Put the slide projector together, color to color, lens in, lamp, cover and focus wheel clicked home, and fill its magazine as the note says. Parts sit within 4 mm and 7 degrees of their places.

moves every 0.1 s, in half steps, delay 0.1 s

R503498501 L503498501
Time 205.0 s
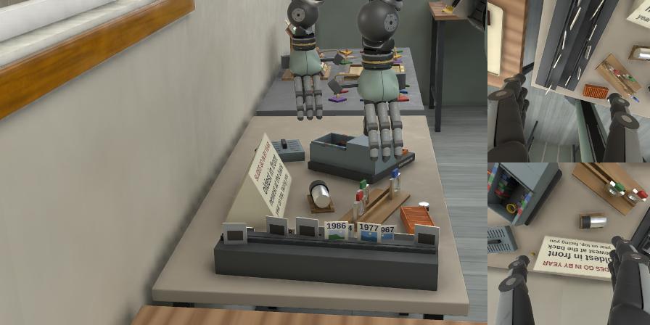C520 R532615670500600500507500400126t500425645i523574647m500574647r477574647e586524720 L560608570501600500493500600126t500576645i523426647m500426647r477426647e618519528

R503496501 L503494501
R503486501e498490497 L503484501e495488503
R503472501e496474498 L501472502e495472503
R504460502e496462498 L502460503e495460503
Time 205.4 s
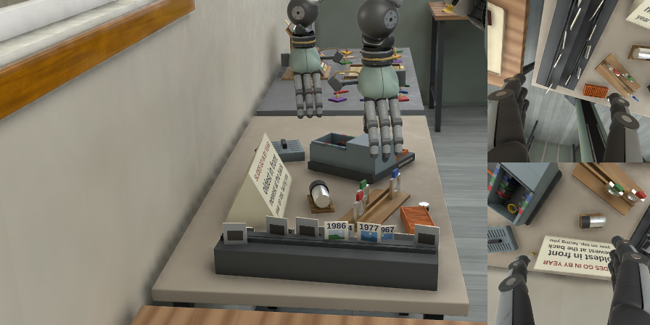C520 R532613670500600500507500400126t500425645i523574647m500574647r477574647e586523719 L560605570501600500493500600126t500576645i523426647m500426647r477426647e618518528

R504452502e498458497 L504452502e496456505
R501442502e501454495 L503442501e499454505
R501448502e499458494 L503448501e498456504
R503456501e497460495 L503456501e495458503
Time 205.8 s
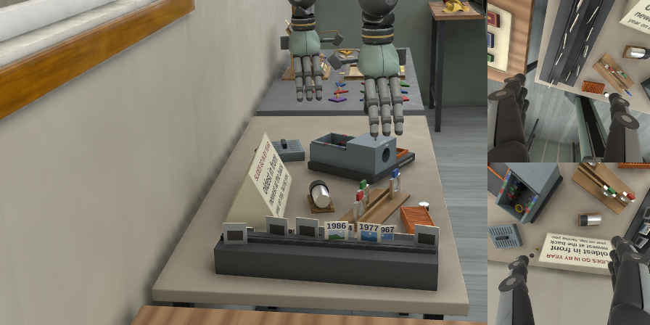C520 R532601670500600500507500400126t500425645i523574647m500574647r477574647e586513719 L560594570501600500493500600126t500576645i523426647m500426647r477426647e619508528

R503460501e497460495 L503460501e495460503
R501460502e497462495 L501460502e495460503
R503456501e498462497 L501456502e496460505
R503460501e498464497 L503458501e495462503
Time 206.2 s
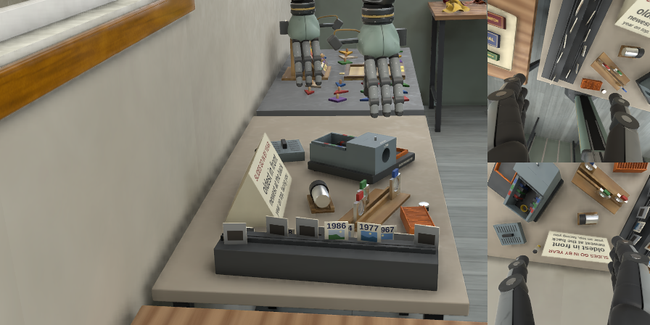C520 R532593670500600500507500400126t500425645i523574647m500574647r477574647e586504719 L560585570501600500493500600126t500576645i523426647m500426647r477426647e619499528

R504460502e498464497 L504460502e495462503
R504460502e497464495 L504460502e495462503
R503460501e497464495 L503460501e495462503
R503460501e497464495 L503460501e495462503
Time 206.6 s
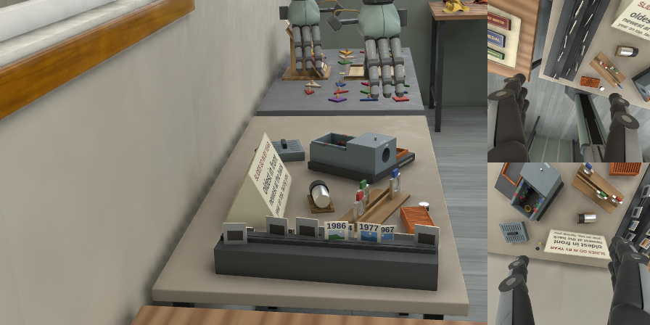C520 R532584670500600500507500400126t500425645i523574647m500574647r477574647e586495719 L560576570501600500493500600126t500576645i523426647m500426647r477426647e619490528

R503464501e495466496 L503466501e493464504
R503476501e494472497 L503476501e492470502
L503490501
R501498502 L501496502
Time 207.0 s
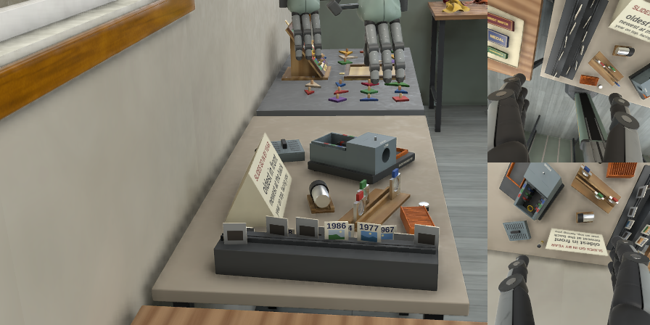C520 R532577670500600500507500400126t500425645i523574647m500574647r477574647e586487720 L560570570501600500494500600126t500576645i523426647m500426647r477426647e618482528

hold
hold
hold
R510502510 L508506498
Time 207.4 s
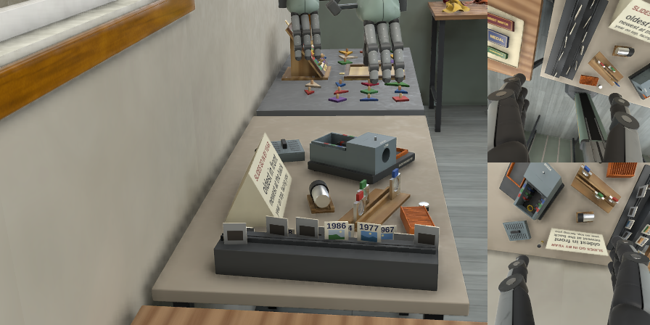C520 R532578670500600500507500400126t500425645i523574647m500574647r477574647e586487719 L560571570501600500493500600126t500576645i523426647m500426647r477426647e618482528

R516510521 L513518490
R526524538 L519536480500502500500
R536536555 L524554470500504500500
R547550574 L533576461500504500500
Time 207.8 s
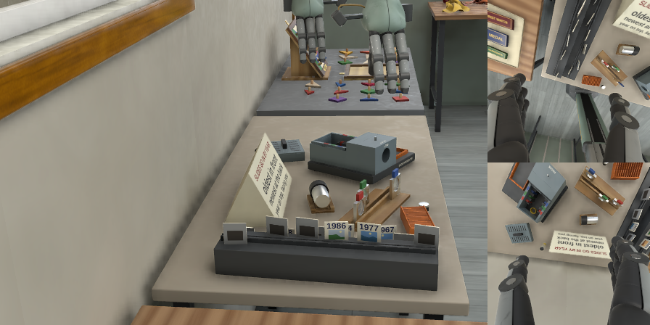C520 R536582676500600500507500400126t500425645i523574647m500574647r477574647e587488725 L563577567501600500495500600126t500576645i523426647m500426647r477426647e619484525

R555558584 L539588455498504501500
R559562591 L544598447498506501500e516572447
R561562594e536550592 L544602445501506502500e522588441
R561562594 L545604442500506500500e528588447
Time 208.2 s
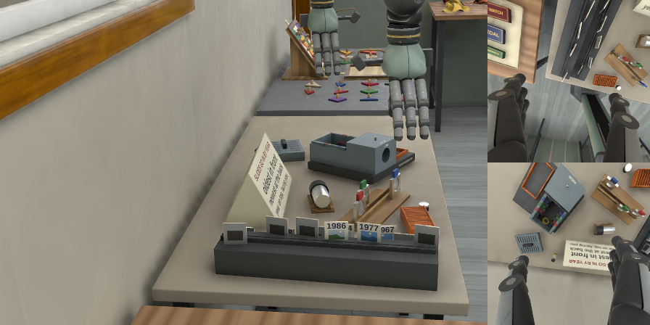C520 R547595695500600500507500400126t500425645i523574647m500574647r477574647e592494743 L571597556501600500499500600126t500576645i523426647m500426647r477426647e622496515

R559562591500500500500 L546602444498506501500e531584457
R560562593e556564581 L546602444498506501500e538588458
R560562593 L542594448e538580469
R560564593e567568570 L537580456500504500500e534562478
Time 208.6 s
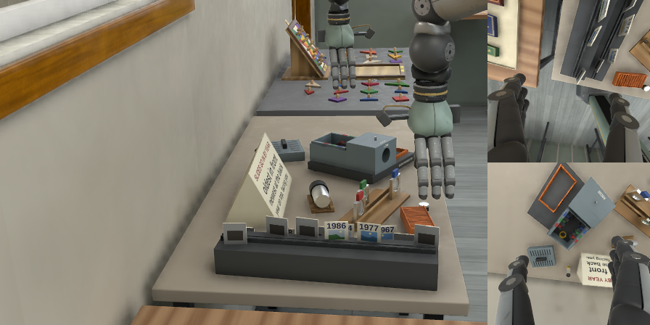C520 R560609715500600499507499400126t500425645i523574647m500574647r477574647e604507763 L580620544501600500503500600126t500576645i523426647m500426647r477426647e631516504

R558560589e571564561 L527562466e526546485
R549552578e566552547 L519542477498502501500e517530493
R540542562e556544533 L511524487498502501500e507518496
R528528541e541530523 L505510493
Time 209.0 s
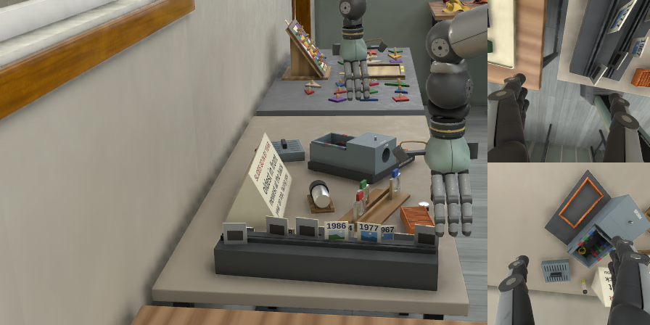C520 R571622732500600499507499400126t500425645i523574647m500574647r477574647e620521777 L585633538501600500506500600126t500576645i523426647m500426647r477426647e637527500

R518516524
R508504509
R504500502 L503498501
hold
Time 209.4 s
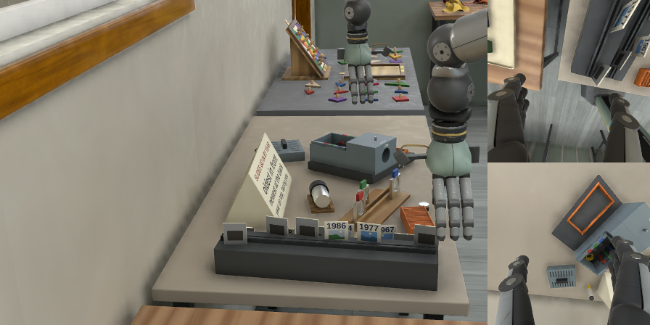C520 R574626737500600499507499400126t500425645i523574647m500574647r477574647e627526781 L585634537501600500506500600126t500576645i523426647m500426647r477426647e638528500

hold
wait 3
R502496499 L503496501
hold
R503498501
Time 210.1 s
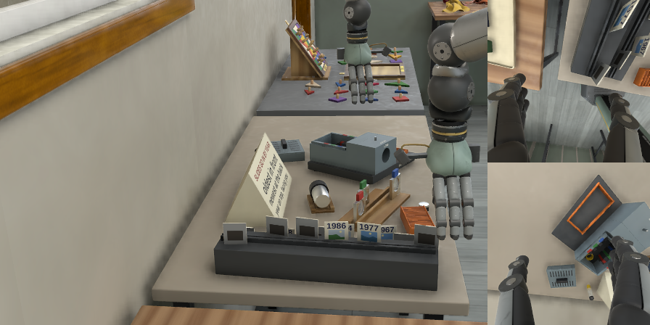C520 R574625737500600499507499400126t500425645i523574647m500574647r477574647e626525781 L586633537501600500506500600126t500576645i523426647m500426647r477426647e638528499

hold
hold
B500497500
B499489500
B498478501
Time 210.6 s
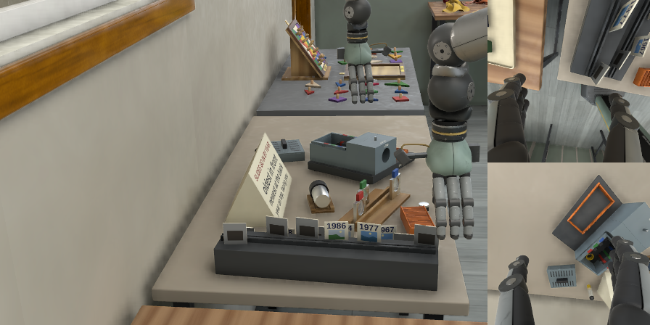C520 R574625738500600499507499400126t500425645i523574647m500574647r477574647e627526781 L586634538501600500506500600126t500576645i523426647m500426647r477426647e638528500

B496466502
B495456502
B495448502
B494442502
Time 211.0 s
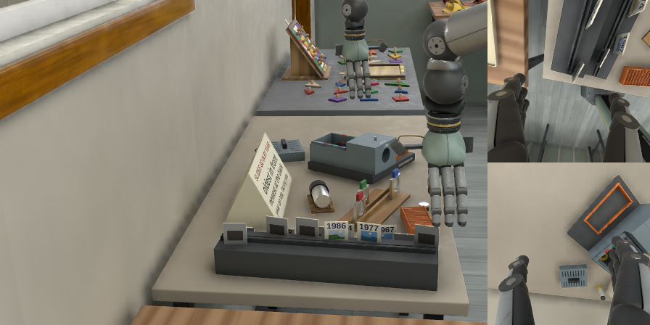C520 R574625754500600499508499400126t500425645i523574647m500574647r477574647e627526795 L587633554501600500505500600126t500576645i523426647m500426647r477426647e639528513

B494439502
B493437502
B494437503
B494441503
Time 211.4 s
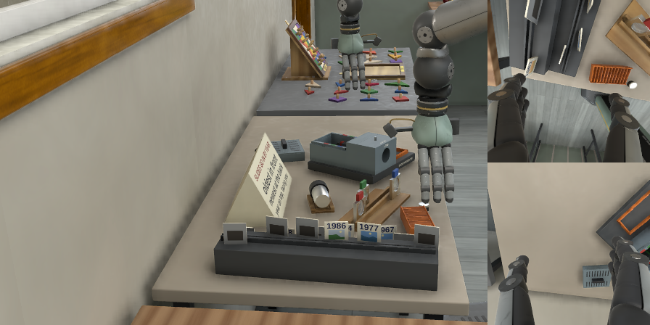C520 R575625781500600499509499400126t500425645i523574647m500574647r477574647e627525821 L588633581501600500505500600126t500576645i523426647m500426647r477426647e641528540

B494444502
B495451502
B496460501
B497470501
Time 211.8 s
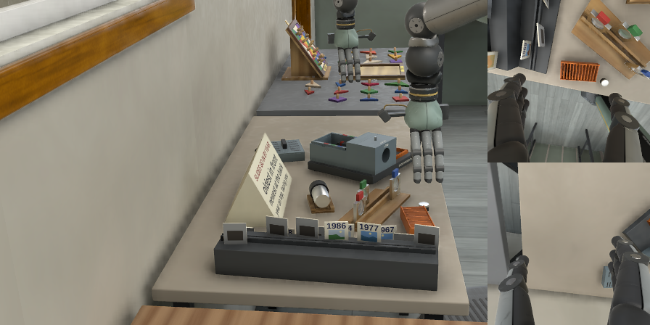C520 R575626804500600499509499400126t500425645i523574647m500574647r477574647e626526846 L590633605501600499504501600126t500576645i523426647m500426647r477426647e643528565

B498482501
B499493501
hold
hold
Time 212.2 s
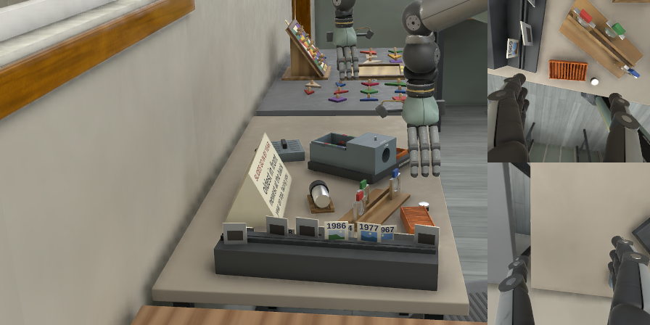C520 R574625811500600499509499400126t500425645i523574647m500574647r477574647e626525855 L590633611501600499504501600126t500576645i523426647m500426647r477426647e644528574

hold
hold
hold
hold
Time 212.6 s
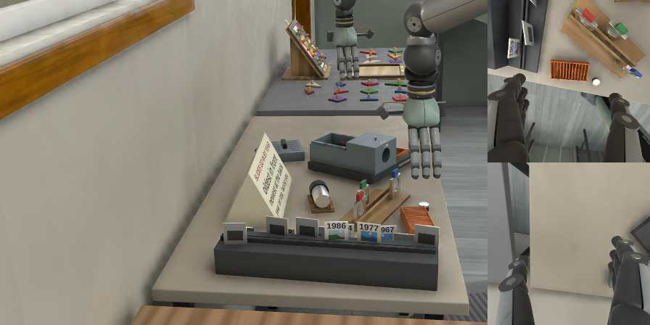C520 R575625810500600499509499400126t500425645i523574647m500574647r477574647e626526854 L590633610501600500504500600126t500576645i523426647m500426647r477426647e643528573

hold
hold
L503512498t500499500
L503528498t500496502i500502501m500502501r500502501
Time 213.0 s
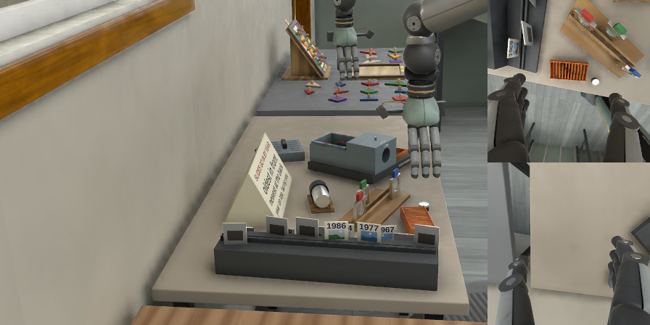C520 R575625810500600499509499400126t500425645i523574647m500574647r477574647e626526854 L590634610501600500504500600126t500576645i523426647m500426647r477426647e643528574

Re497500499 L502556496t500499500i500501500m500501500r500501500e484526504
L502578496e481534506
L503584494
L503576494
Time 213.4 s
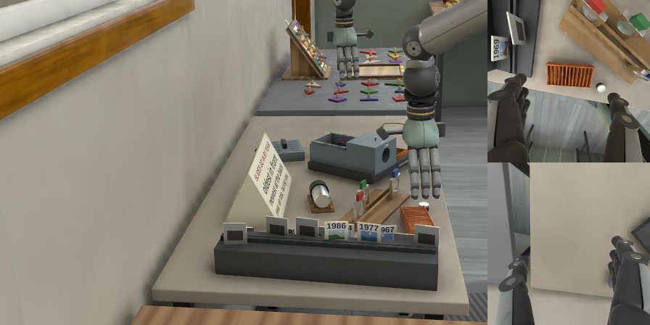C520 R575625810500600499509499400126t500425645i523574647m500574647r477574647e626526854 L590647610501600500504500600126t500574645i523427647m500427647r477427647e640533575

L502554496
L503528501
L503510501
hold
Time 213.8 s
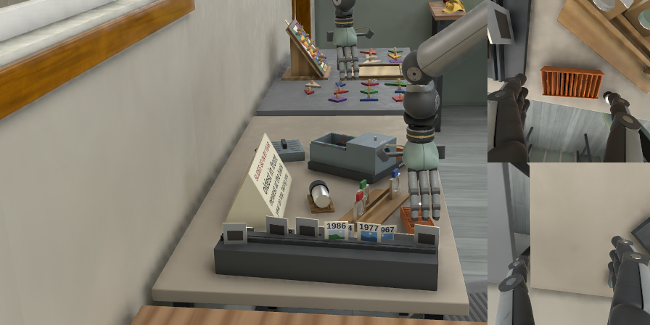C520 R574625810500600499509499400126t500425645i523574647m500574647r477574647e626526854 L590658609501600500504500600126t500574645i523427647m500427647r477427647e636538576

hold
L500506504501500502500
L498518508
L499532505
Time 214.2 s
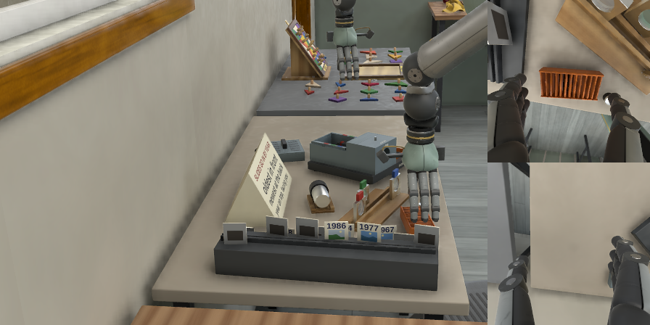C520 R575625810500600499509499400126t500425645i523574647m500574647r477574647e626526854 L590659609500600500504500600126t500574645i523427647m500427647r477427647e636538577

L499540503
L503532501
L503520501
hold
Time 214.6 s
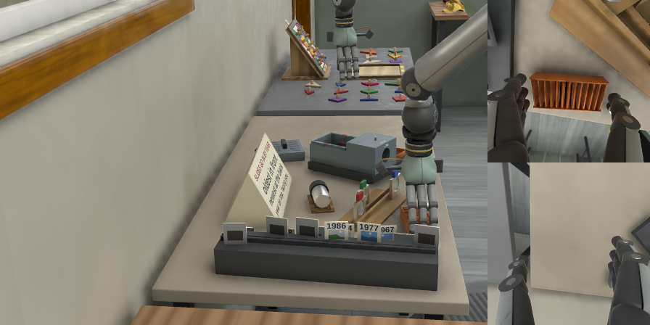C520 R574625810500600499509499400126t500425645i523574647m500574647r477574647e626526854 L590666610500600500504500600126t500574645i523427647m500427647r477427647e633542578

hold
hold
Lt500497500i500503500m500503500r500503500
Lt500493500i500507500m500507500r500507500
Lt500490500i500510500m500510500r500510500
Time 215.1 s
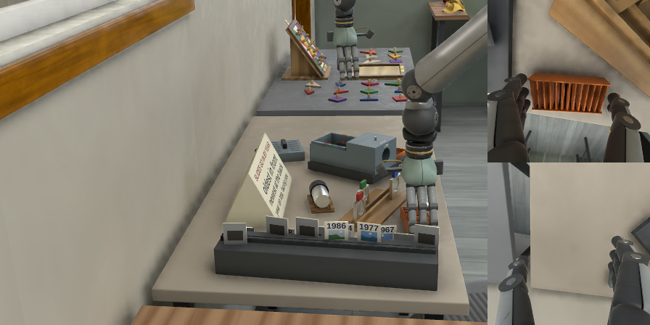C520 R575625810500600499509499400126t500425645i523574647m500574647r477574647e626526854 L590667610500600500504500600126t500573645i523429647m500429647r477429647e632542579

Lt500498500i500501500m500501500r500501500
Lt500496502i500501501m500501501r500501501
Lt500490504i500503502m500503502r500503502
Lt500485503i500507502m500507502r500507502
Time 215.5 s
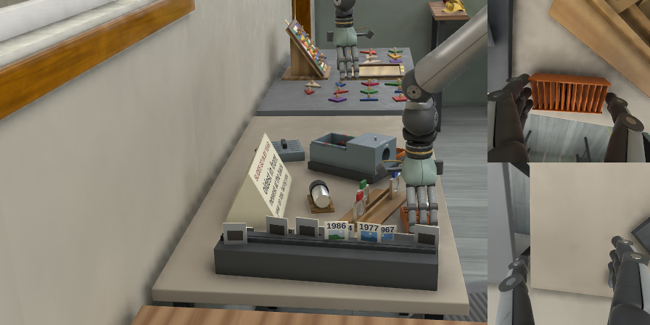C520 R575625810500600499509499400126t500425645i523574647m500574647r477574647e626526854 L590667610500600500504500600117t500568646i523433647m500434647r477434647e632542579

L502500499t500487502i500507501m500507501
Lr500507501
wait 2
Lr500506501
hold
L503496501
L502488499
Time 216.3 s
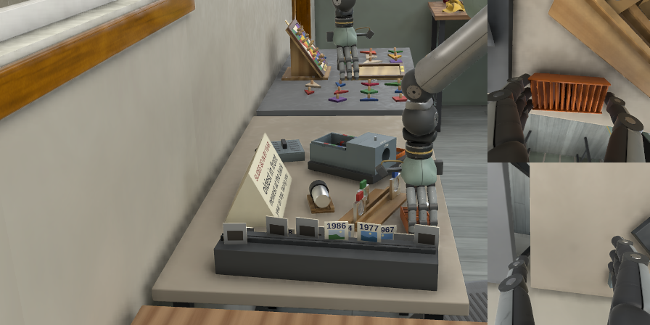C520 R575625810500600499509499400126t500425645i523574647m500574647r477574647e626526854 L590667610500600500504500600114t500566646i523435647m500435647r477435647e632542579

L502468499
L500444500
L501418502
L502398503e532460484
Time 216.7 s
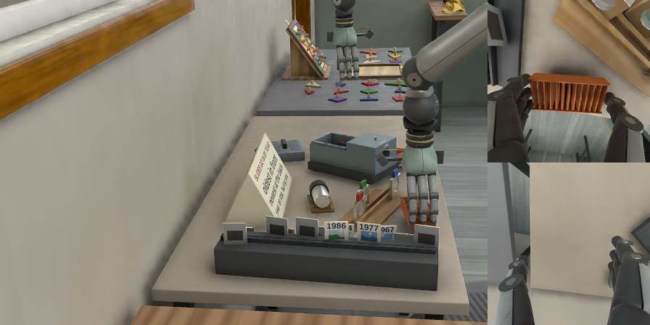C520 R574625810500600499509499400126t500425645i523574647m500574647r477574647e626526854 L590658610500600500504500600114t500566646i523435647m500435647r477435647e635539577

L502394515500496500500e525462488
L501408534500492500500e504468495
L501434562502488499500
L499456591502482499500
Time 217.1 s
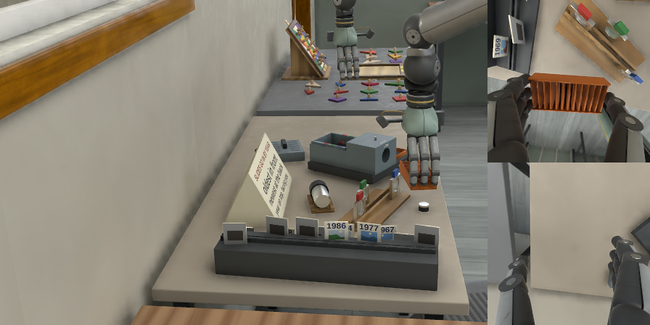C520 R575625810500600499509499400126t500425645i523574647m500574647r477574647e626525854 L590638615499600500499500600114t500566646i523435647m500435647r477435647e641532574

L502478609499476498500
L502490621500472500500e408496548
L503496630502472499500e395502562
L504496629502472499500e395504574
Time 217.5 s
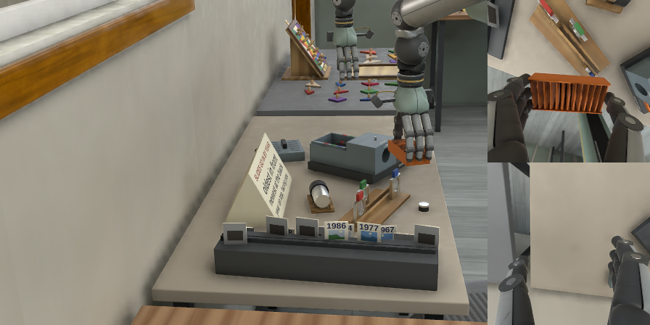C520 R574625810500600499509499400126t500425645i523574647m500574647r477574647e626525854 L590633639500600500481500598114t500566646i523435647m500435647r477435647e626530581

L504494629502470499500e398506584
L504494624502470499500e407510592
L503494627502470499500e412510603
L503494627503470501500e422506609
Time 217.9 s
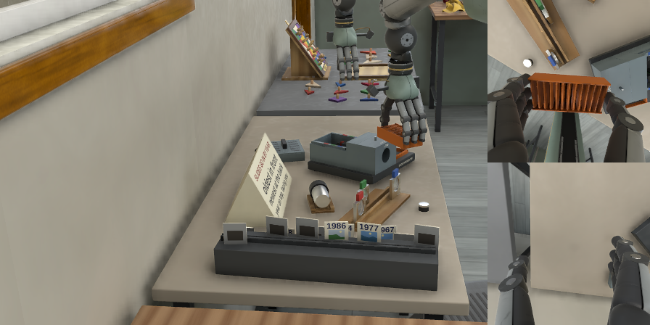C520 R575625810500600499509499400126t500425645i523574647m500574647r477574647e626525854 L590633667500600500460500592114t500566646i523435647m500435647r477435647e604531599

L505494626501472502500e428492620
L504494624500472500500e439490627
L502496625502472499500e451500625
L504498624502472499500e466492626
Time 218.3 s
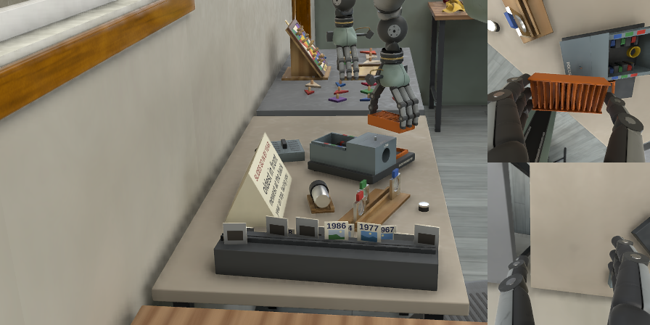C520 R574625810500600499509499400126t500425645i523574647m500574647r477574647e626525854 L590632695500600499441501581114t500566646i523435647m500435647r477435647e588530626

L505506610501474502500e477498617
L503526590501478502500e488520596
L503550565503486501500
L503572537502492499500
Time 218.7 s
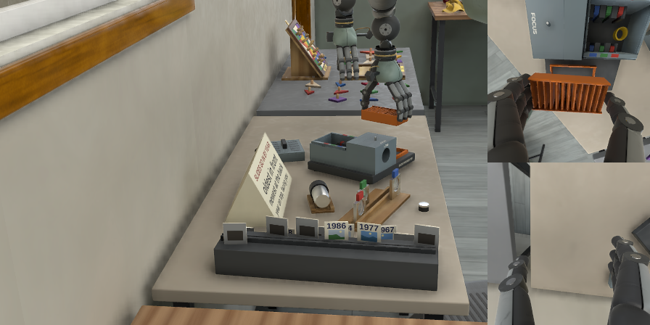C520 R575626811500600499509499400126t500425645i523574647m500574647r477574647e626526854 L590637718500600499427500569114t500566646i523435647m500435647r477435647e582532652

L502576515
L502570503501498502500e509562511
L502550499e508548502
L502526496e504522500
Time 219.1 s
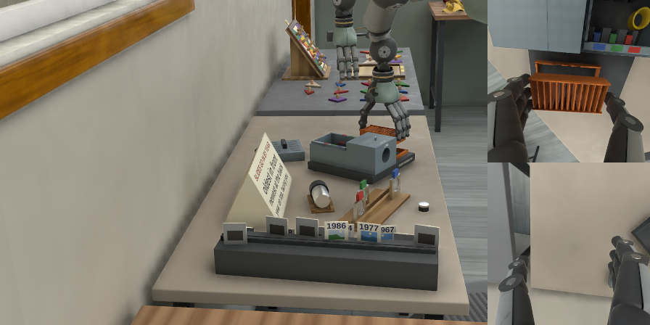C520 R574625810500600499509499400126t500425645i523574647m500574647r477574647e626526854 L590652722500600499425500567114t500566646i523435647m500435647r477435647e583545659

L502508496e501506502
hold
L502498499
hold
hold
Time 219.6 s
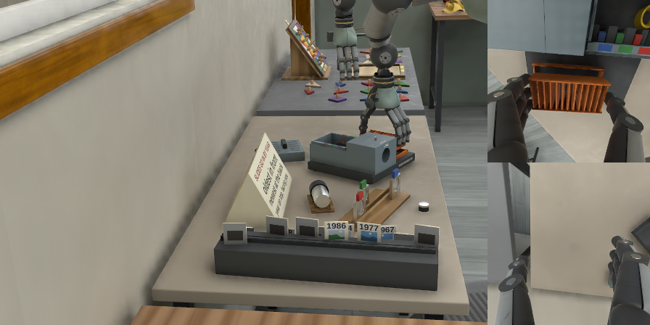C520 R575625810500600499509499400126t500425645i523574647m500574647r477574647e626525854 L590655722500600500425500567114t500566646i523435647m500435647r477435647e584547659

hold
hold
hold
L502498496
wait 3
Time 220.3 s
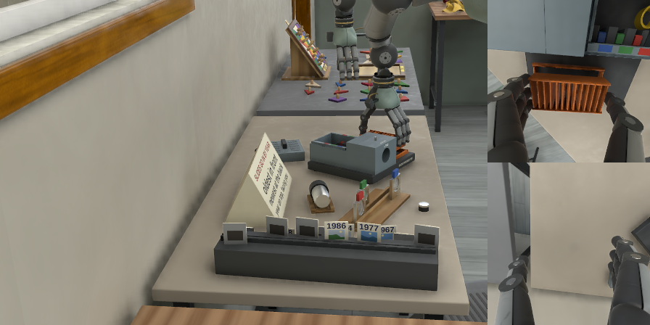C520 R574625810500600499509499400126t500425645i523574647m500574647r477574647e626525854 L590655722500600500425500567114t500566646i523435647m500435647r477435647e584547659

L502498496
L501500495498500501500
L500500493
L500502491498500501500
L500504493498500501500
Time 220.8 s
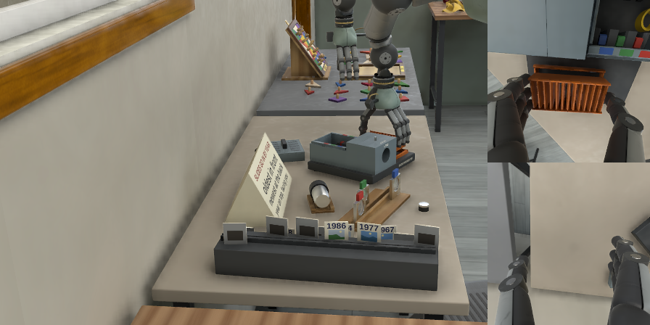C520 R575625810500600499509499400126t500425645i523574647m500574647r477574647e626525854 L590655721499600499425500567114t500566646i523435647m500435647r477435647e584547659

L501508495
L501508497
L502508499
L502510499t500489502i500507502
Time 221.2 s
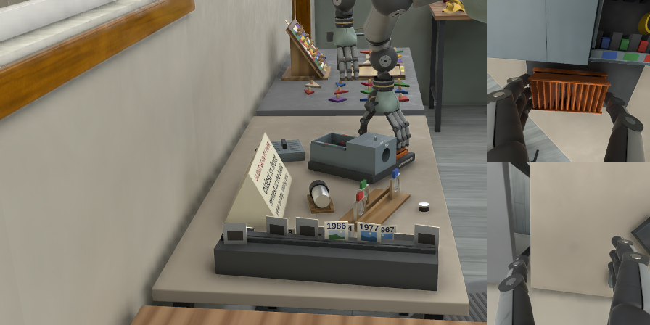C520 R575625810500600499509499400126t500425645i523574647m500574647r477574647e626525854 L590657720499600498425501567114t500566646i523435647m500435647r477435647e584548659

L502510499
L502508499
L503506498
L503504498
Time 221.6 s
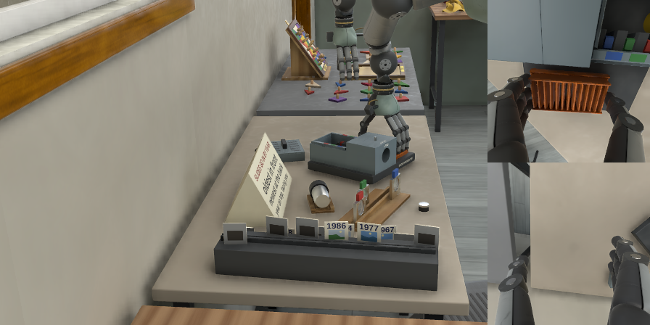C520 R575625810500600499509499400126t500425645i523574647m500574647r477574647e626525854 L590660720499600498425501567114t500566646i523435647m500435647r477435647e584550659

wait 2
Lt500492502i500505501m500505501r500505501
L502500499500500500500t500497500i500501500m500502500r500502500
Lt500501500i500499500m500499500r500499500
hold
Li500499500m500499500r500499500
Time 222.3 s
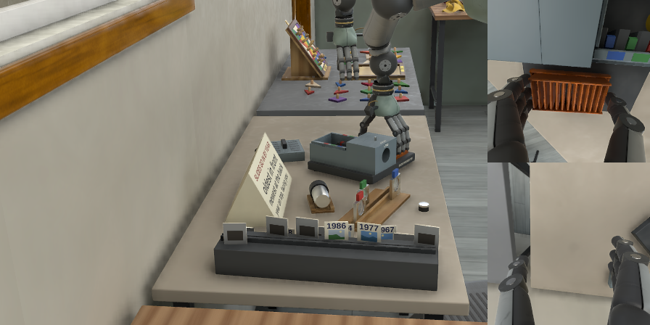C520 R575625810500600499509499400126t500425645i523574647m500574647r477574647e626525854 L590660720499600498425501567117t500568646i523433647m500433647r477433647e585551660

Lt500500501i500499500m500499500r500499500
Lt500503500i500497500m500497500r500497500
Lt500506500i500495500m500495500r500495500
hold
Lt500503499m500497500r500497500
L503496498i500499500
L503484498
L501470497
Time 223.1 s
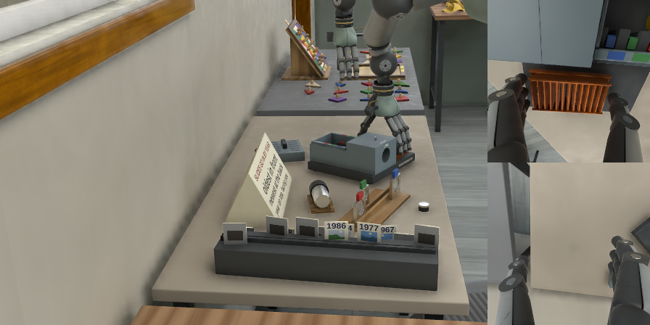C520 R575625810500600499509499400126t500425645i523574647m500574647r477574647e626525854 L590660720499600498425501567126t500574645i523428647m500427647r477427647e585551660

L502464499
L502468499
L502480499
hold
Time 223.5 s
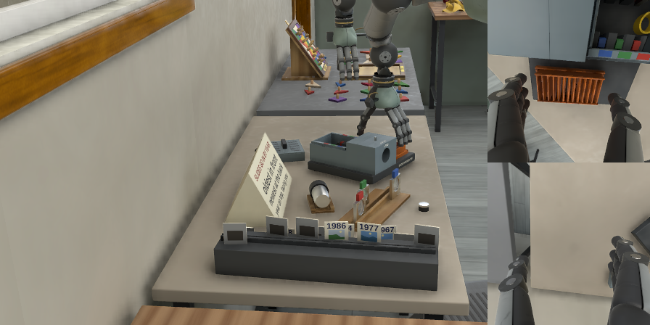C520 R575625810500600499509499400126t500425645i523574647m500574647r477574647e626525854 L590654720499600498425501567126t500574645i523427647m500427647r477427647e584547658

hold
hold
Li500495498r500495498
L503498498t500501500i500486493r500485493
Li500483491m500499500r500483492
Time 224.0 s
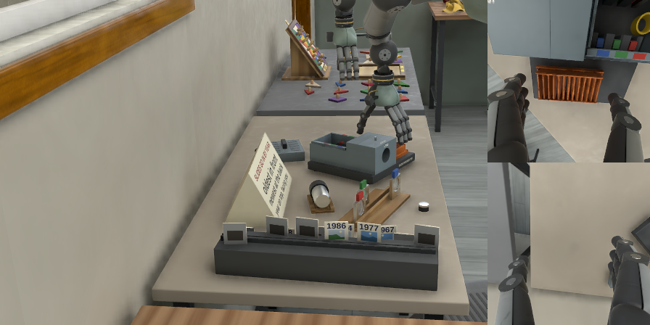C520 R575625810500600499509499400126t500425645i523574647m500574647r477574647e626525854 L590653720499600498425501567126t500574645i523425646m500427647r477424646e584546658

Lt500501500i500478486r500481489
L501498497i500485490r500487491
Li500490493r500488491
Li500495496
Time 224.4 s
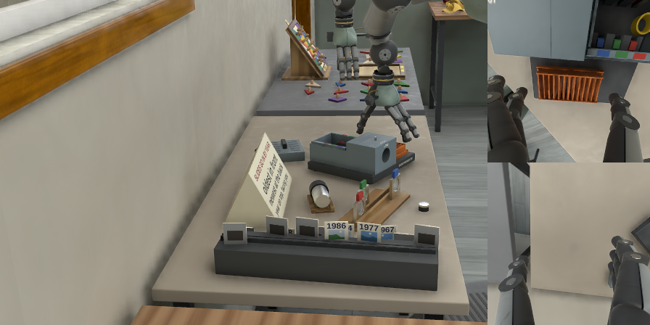C520 R575625810500600499509499400126t500425645i523574647m500574647r477574647e626525854 L590653720499600498425501567126t500575645i523403633m500426647r477404634e584546658

Li500496497
Lt500501499i500496497m500498498r500498498
Lt500505497m500504501r500498498
Lt500491504m500508503r500497498
Lt500488505i500499499m500508503
Li500498498m500508503
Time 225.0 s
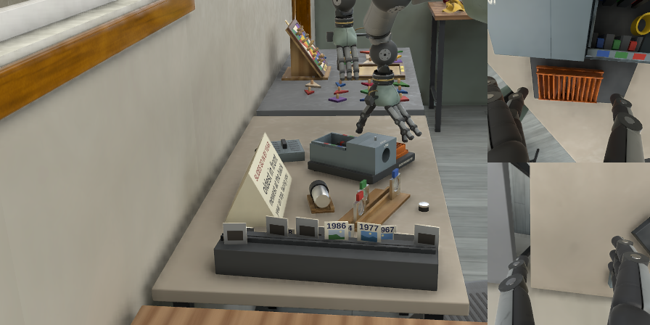C520 R575625810500600499509499400126t500425645i523574647m500574647r477574647e626525854 L590653720499600498425501567126t500577644i523396628m500429647r477397629e584546658

Lt500489504i500498498m500509502r500500499
Lt500492502m500509502r500501501
Lt500494502i500498498m500509502
Lt500495501m500509502r500501501
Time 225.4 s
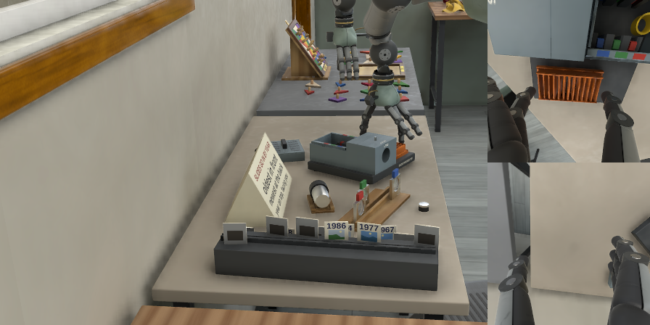C520 R575625810500600499509499400126t500425645i523574647m500574647r477574647e626525854 L590653720499600498425501567106t500563650i523395627m500440650r477396628e584546658

Lt500496501m500509501r500500501
Lm500509501
Lt500497501m500509501
Lt500497500m500509500
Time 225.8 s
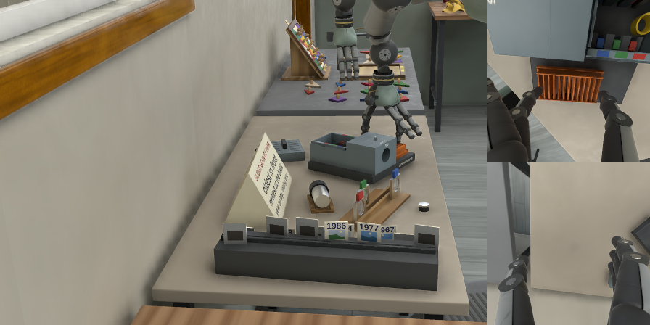C520 R575625810500600499509499400126t500425645i523574647m500574647r477574647e626525854 L590653720499600498425501567091t500559651i523394625m500450652r477396628e584546658

Lm500507500
L502492499m500506500
L502482499t500497500m500505500
L502464496t500496500
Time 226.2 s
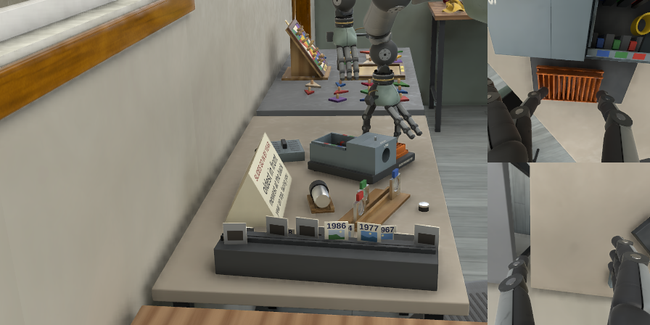C520 R575625810500600499509499400126t500425645i523574647m500574647r477574647e626525854 L590652720499600498425501567079t500556651i523394625m500459652r477397628e584546658

L501448490500494500500t500495500m500503499
L501438474500482500500t500495500
L501440453500468500500t500495500m500502499e497446458
L497456426500450500500t500495500m500503499e501442437
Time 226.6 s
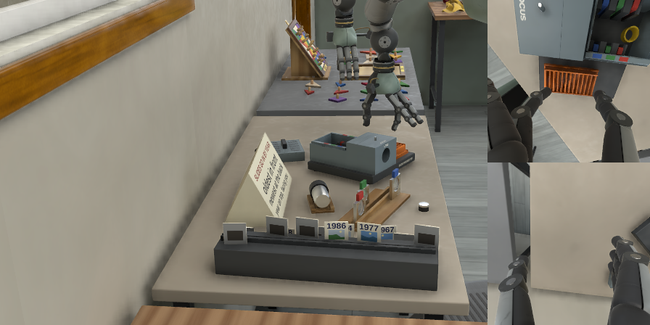C520 R575625810500600499509499400126t500425645i523574647m500574647r477574647e626525854 L590642718499600498421501562070t500551651i523393625m500464652r477397628e583540654

L496474404500434500500t500495499m500503499
L496490387502422499500t500495499m500503499
L493500375502412499500t500495499m500503499
L495504374500412500500t500494499m500503499
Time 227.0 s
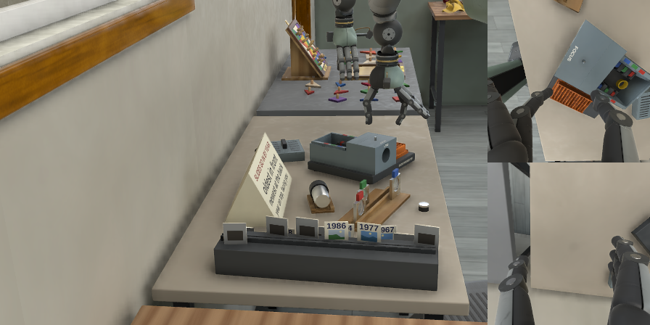C520 R575625810500600499509499400126t500425645i523574647m500574647r477574647e626525854 L589636698500600498402500518061t500545650i523393625m500467651r477397628e585533634

L496506376500412500500t500494499m500503499e555500383
L494506377500412500500t500494499m500503499
L493508379500414500500t500494499
L496518396500426500500t500495499m500502499
